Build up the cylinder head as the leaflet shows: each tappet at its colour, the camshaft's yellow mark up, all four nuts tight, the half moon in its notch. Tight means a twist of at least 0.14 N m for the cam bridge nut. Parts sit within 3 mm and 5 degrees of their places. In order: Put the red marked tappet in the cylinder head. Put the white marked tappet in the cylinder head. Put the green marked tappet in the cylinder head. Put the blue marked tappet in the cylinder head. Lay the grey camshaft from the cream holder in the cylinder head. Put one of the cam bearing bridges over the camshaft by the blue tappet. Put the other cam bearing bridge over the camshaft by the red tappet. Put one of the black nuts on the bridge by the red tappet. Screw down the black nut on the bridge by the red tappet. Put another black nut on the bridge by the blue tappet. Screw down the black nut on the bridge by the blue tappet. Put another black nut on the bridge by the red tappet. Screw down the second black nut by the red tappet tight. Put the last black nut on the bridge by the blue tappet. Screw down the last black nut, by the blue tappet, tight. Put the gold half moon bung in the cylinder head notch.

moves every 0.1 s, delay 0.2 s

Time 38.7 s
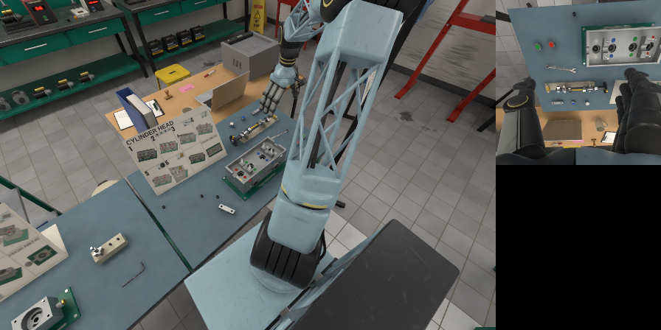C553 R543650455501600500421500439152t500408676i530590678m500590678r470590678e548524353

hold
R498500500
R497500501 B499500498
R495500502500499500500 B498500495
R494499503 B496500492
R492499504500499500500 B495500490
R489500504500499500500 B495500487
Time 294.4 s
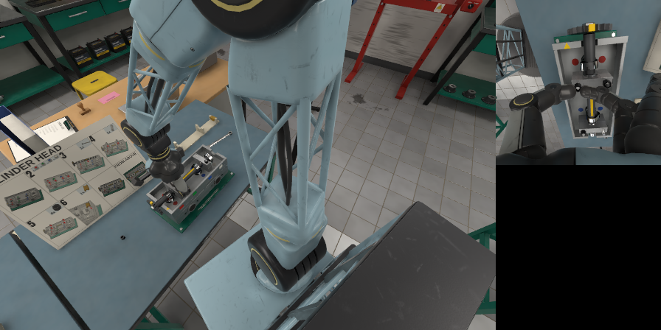C553 R441660349500600500433500574006t500484658i530622660m500513660r470621660e507506305

R500500499500543500500i500492506r500492505
R500500500500543500500i500492505r500492505
R500500500500542500500i500492505r500492505
R500500500500542500500i500492505r500492505
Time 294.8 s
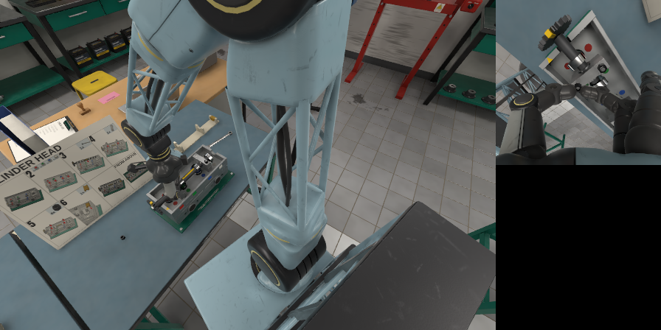C553 R441660349500600500489500599006t500484658i530612667m500513660r470611667e507506304

R499500500500543500500t500506496i500492504r500492504
R499500500500543500500r500491504
R499500500500542500500
R499500500500542500500i500495502r500496502
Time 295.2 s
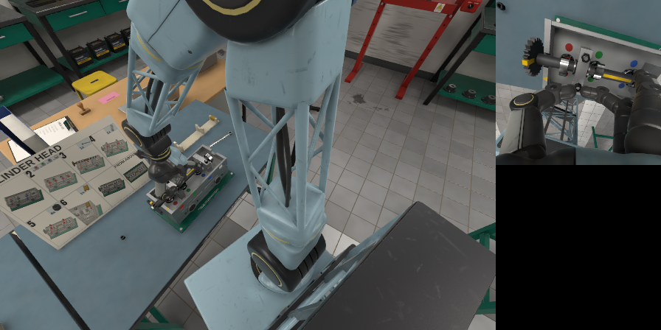C553 R441660349500600500556500583006t500484658i530601674m500513660r470600674e506506304

R499500500500543499500
R499500500499543499500
R499500500499542500500
R499500501500542500500
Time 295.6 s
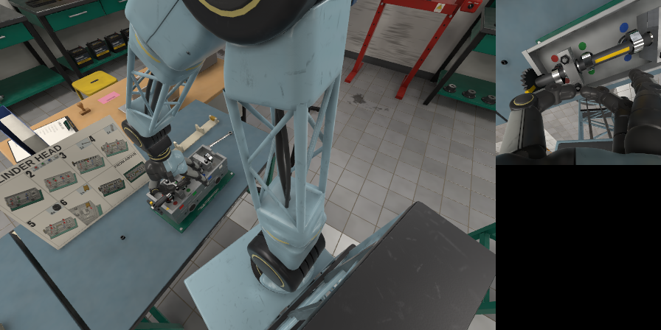C553 R441660349501600500594500535006t500484658i530595676m500513660r470595676e506506303

R499500501500543500500
R499500501500540500500
R499500501500525500500
hold
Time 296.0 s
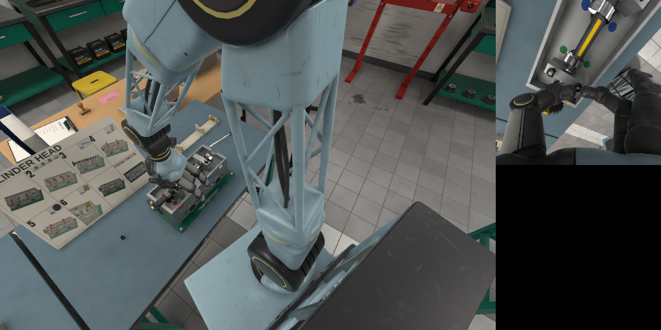C553 R441660349500600500598500482006t500484658i530595676m500513660r470594676e506506303

R499500501500501500500
hold
hold
R500500500500500500500
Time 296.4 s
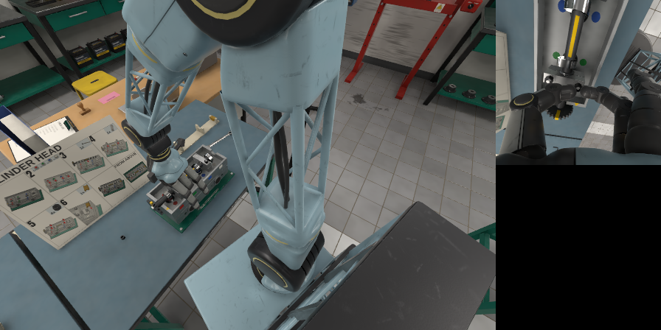C553 R441660349500600500592500460006t500484658i530595676m500513660r470594676e505506303

hold
hold
hold
R500500501500500500500t500505497m500491496
R499500501500498500500t500502499m500496498
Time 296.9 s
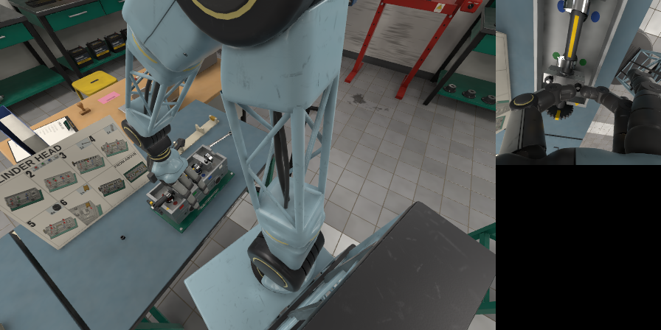C553 R441660349500600500591500460006t500484658i530595676m500513660r470594676e506506303

R499500501500483500500t500499500m500501500
R500500501500466500500
R500500501500458501500t500498500m500501500
R500500500500457501500t500498500m500501500
R500500500501456500500t500497500m500502500
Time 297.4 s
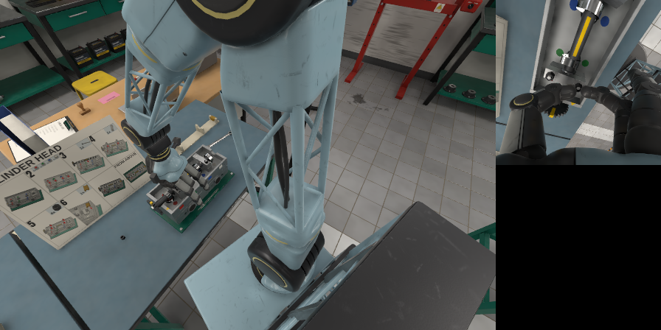C553 R441660349500600500599499490007t500484658i530595676m500514661r470594676e506506303

R500500500501456500500
R500500500500457500500i500505497m500502500r500506497
R500500500500457500500i500516491r500518491
R500500500500457500500i500517491r500520489
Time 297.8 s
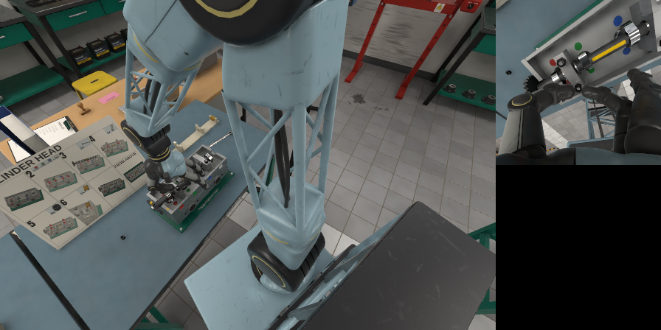C553 R441660349500600500590500544011t500481658i530595676m500516661r470594676e506506303

R500500500500457500500i500520487m500500499r500518488
R501500500500457500500i500515489r500512491
R501500500500457500500i500511492r500509492
R500500500500457501500r500506495
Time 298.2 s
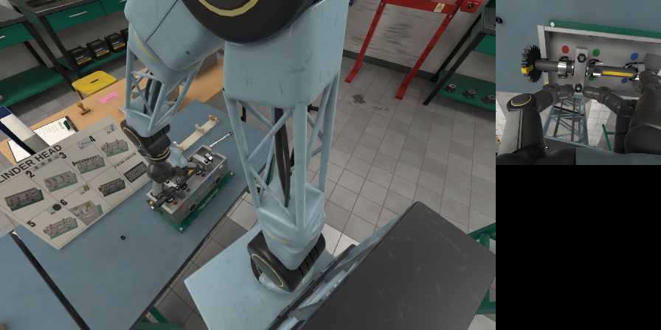C553 R441660349500600500540500592013t500481658i530616664m500517660r470617664e506506304

R500500500500457501500
R500500500500457500500i500501499
R500500500500457500500
R500500500500457500500
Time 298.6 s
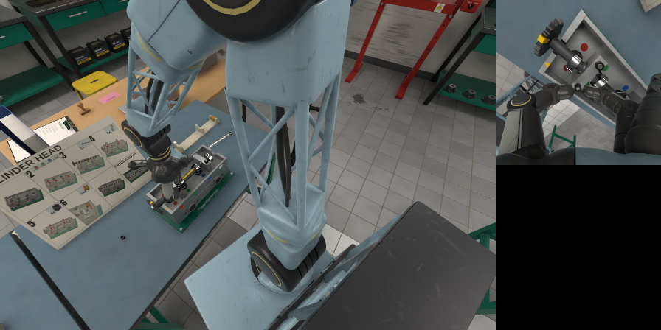C553 R441660349500600500486500599013t500481658i530624658m500517660r470624657e507506304

R501500500500457500500
R501500500500457500500
R500500500500460500500
R500500500500474500500
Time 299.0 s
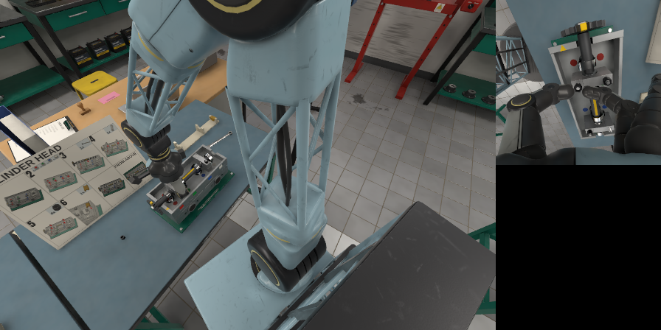C553 R441660349500600500430500571013t500481658i530625657m500517660r470625657e507506305

R500500500500490500500
hold
hold
R500499500500501500500t500502500m500499500
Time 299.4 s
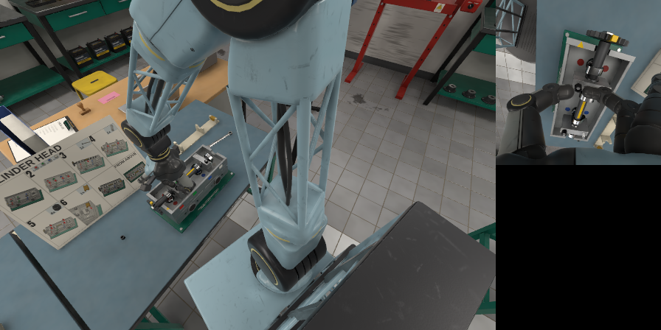C553 R441660349500600500408500539013t500481658i530625657m500517660r470625657e507506305

R500499500500502500500t500505500m500495500
R500499500500502500500
R500500500500505500500t500504500m500495500
R500500500500519500500t500499500m500499500
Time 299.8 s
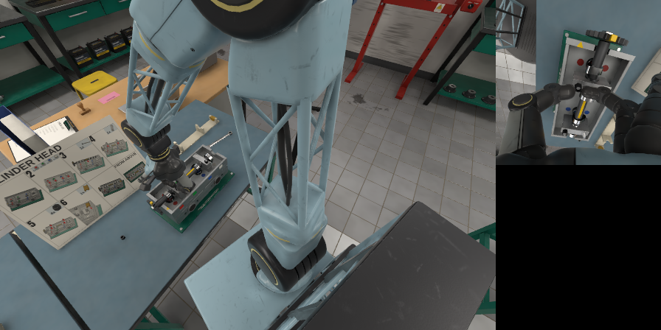C553 R441660349500600500409500541007t500483658i530625657m500514660r470625657e507506305

R500500500500534500500t500501498i500498502m500496497r500499501
R500500500500541500500t500504497i500493506m500492495r500495504
R500500500500542500500t500506496m500490494r500492507
R500500500500543500500i500492506r500493506
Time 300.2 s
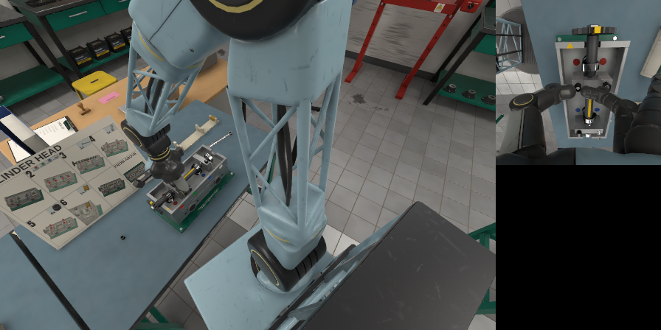C553 R441660349500600500433500574007t500484658i530622659m500513660r470623659e507506305

R500500500500543500500t500506497i500492506r500492506
R500500500500543500500i500492506r500491506
R500500500499542500500i500492505r500493505
R500500499499542500500i500492505r500492505
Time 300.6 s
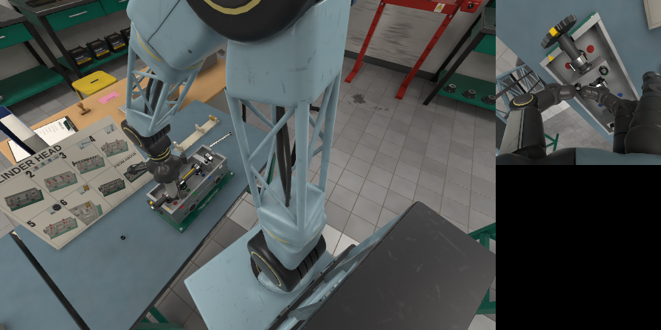C553 R441660349500600500489500599006t500484658i530613667m500513660r470612667e507506304

R500500500500543500500i500492505r500492505
R500500499500543499500i500492505r500494503
R500500500500542499500i500493504r500495502
R500500500500542500500i500496502r500496502
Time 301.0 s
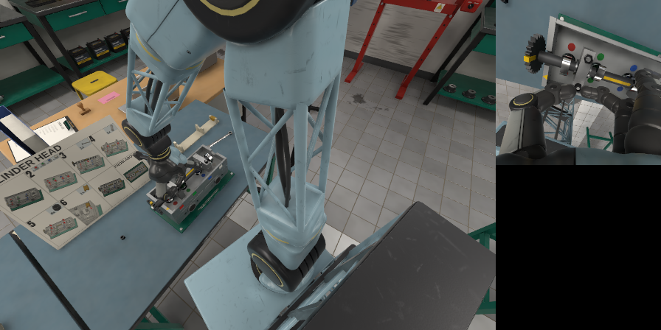C553 R441660349500600500542500591006t500484658i530604672m500514660r470604672e506506304

R500500500500543500500i500498501r500495503
R499500500500543500500i500498501r500494502
R499500500500542499500r500497501
R499500500500542500500r500498501
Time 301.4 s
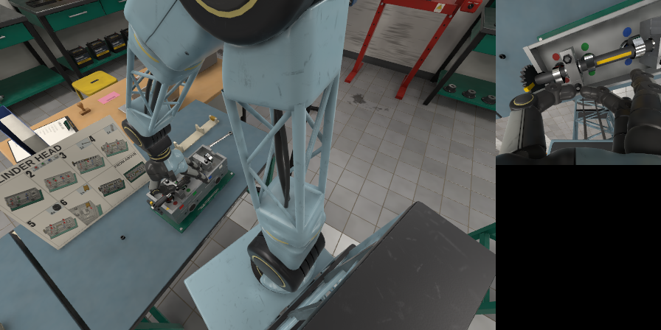C553 R441660349500600500590500543006t500484658i530598675m500513660r470597676e506506303

R499500500500543500500
R500500500500543500500
R500500500500540500500
R500500500500525500500
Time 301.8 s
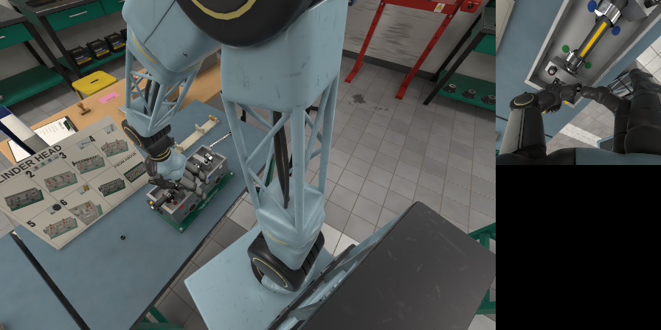C553 R441660349500600500598500482006t500485658i530598676m500514660r470595676e505506302

R499500500500510500500
hold
hold
Rt500504498m500492496
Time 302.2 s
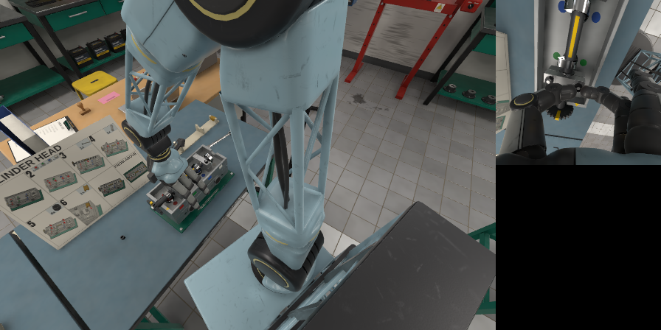C553 R441660349500600500591500459006t500485658i530598676m500514660r470595676e505506302

R500500500500497500500t500501499m500497499
R500500500500483500500t500499500m500501500
R500500500500467500500
R500500500500458500500t500499500m500502500
R500500500500456500500t500498500
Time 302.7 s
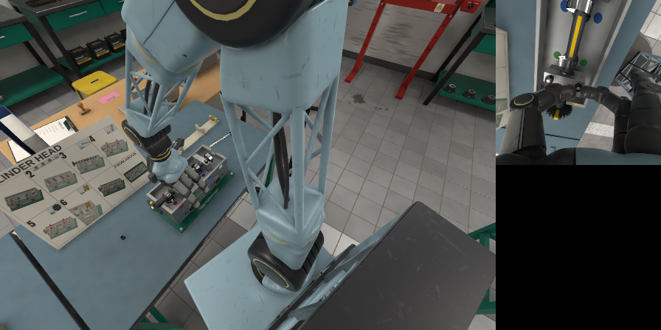C553 R441660349500600500597500474006t500484658i530598676m500514660r470595676e505506302

R500500500500457500500t500497500m500502500
R500500500500457500500i500506497r500507496
R500500500500457500500i500515491r500517491
R500500500500457501500i500520487r500519489
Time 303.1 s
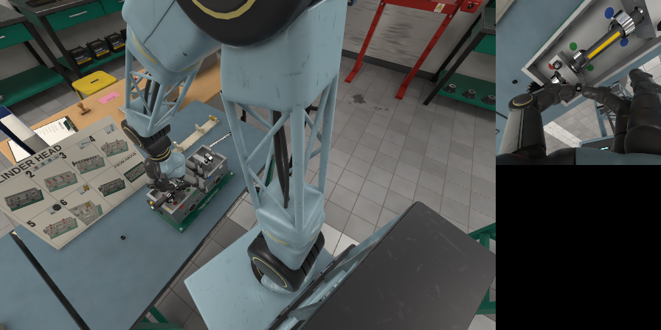C553 R441660349500600500593500536011t500482658i530598675m500516660r470595676e506506303

R500500500500457501500i500518487r500515490
R501499500500457500500i500512490r500507494
R500500500500456500500i500507494r500506495
R500500500500457500500r500506495
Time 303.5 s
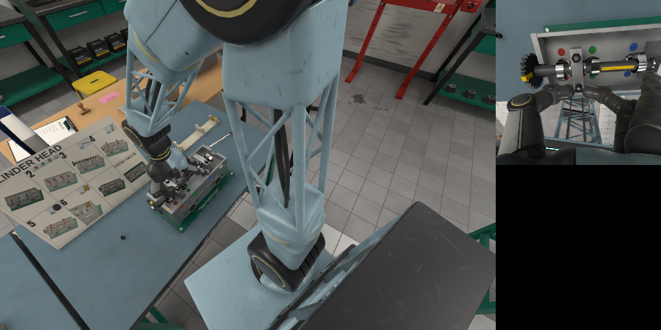C553 R441660349500600500554500584012t500481658i530619662m500517660r470614666e506506304

R500500500500457500500i500503498
R500500500500457500500
R500500500500457501500r500505496
R500500501500457501500r500505496
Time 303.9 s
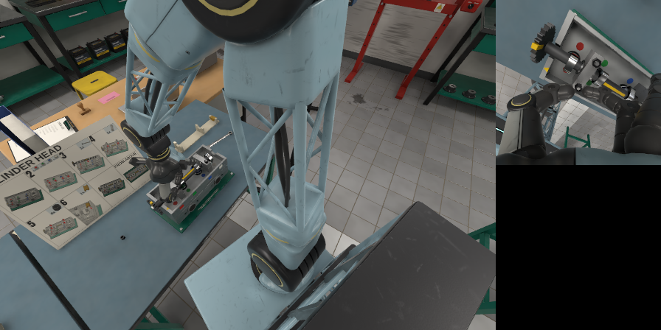C553 R441660349501600500494500600012t500481658i530625657m500517660r470616664e506506304

R501499500500457500500r500505496
R501500500500457500500r500505495
R500500500500457500500r500504496
R500500500500460500500r500504496
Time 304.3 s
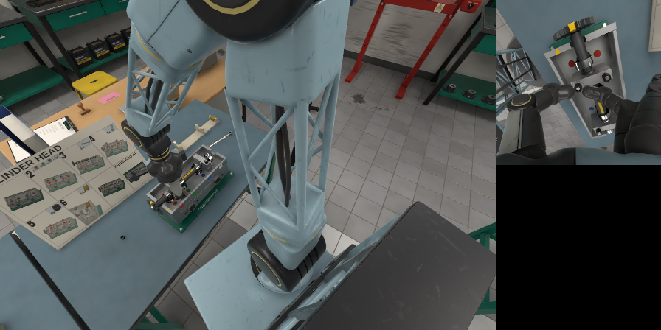C553 R441660349500600500436500577012t500481658i530625657m500517660r470621661e507506305

R500500500500474500500r500503497
hold
hold
Rr500503497
